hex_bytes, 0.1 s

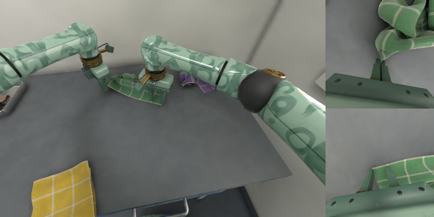R -23 440 391, 0 100 0, -94 0 35, 33. L -245 431 447, -1 100 0, 71 0 -70, 2. Base. Head 0 52. Camera 1323, 0 79 61, 100 0 0

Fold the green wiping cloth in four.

7FE80281A800800800B33800800800800800800FFF800800800800800
